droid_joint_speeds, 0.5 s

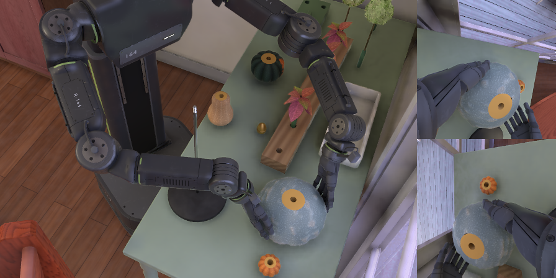R joints 64 17 -74 71 -118 52 -32, 645 43 118, 33 88 -35, 22 -43 -87, 32, tips 51 78 71, 28 118 84, 5 128 87, -18 122 81, -40 99 75. L joints 69 30 -76 52 105 -59 86, 660 131 119, -1 -94 -35, -36 -32 87, 33, tips 50 -78 71, 29 -118 84, 6 -130 85, -19 -124 79, -40 -101 72. Torso joints 669. Base. Camera 977 -411 1179, -47 33 -82, 57 82 0

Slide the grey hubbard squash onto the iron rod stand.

[0.13, 0.27, 0.12, 0.21, 0.35, 0.20, -0.33, 0.78, 0.000, 0.000, 0.000, 0.000, 0.000, 0.000, 0.000, 0.000, 0.000, 0.000, 0.000, 0.000, 0.000, 0.000, 0.000, 0.18, 0.09, -0.10, 0.53, -0.23, 0.13, 0.72, 0.78, 0.000, 0.000, 0.000, 0.000, 0.000, 0.000, 0.000, 0.000, 0.000, 0.000, 0.000, 0.000, 0.000, 0.000, 0.000, 0.001, 0.000, 0.000, 0.000]
